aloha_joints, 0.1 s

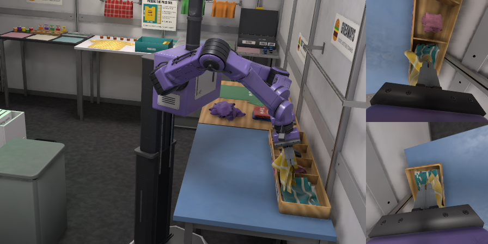R joints 127 18 34 99 -59 -43 -39, 569 -123 1010, 31 6 -95, -87 -38 -31, 3. L joints 77 23 97 102 -80 -120 48, 506 41 1017, 30 12 -95, 88 36 32, 2. Torso joints 840. Base. Camera 887 -1567 1709, -45 81 -37, 86 50 6
[1.336, 0.409, 1.699, 1.775, -1.388, -2.093, 0.842, 0.02, 2.224, 0.318, 0.596, 1.732, -1.029, -0.756, -0.687, 0.04, 0.840, 0.000, 0.000, 0.000]

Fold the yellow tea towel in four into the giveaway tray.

[1.333, 0.412, 1.672, 1.787, -1.508, -2.089, 0.848, 0.03, 2.231, 0.292, 0.557, 1.734, -1.154, -0.624, -0.638, 0.04, 0.840, 0.000, 0.000, 0.000]
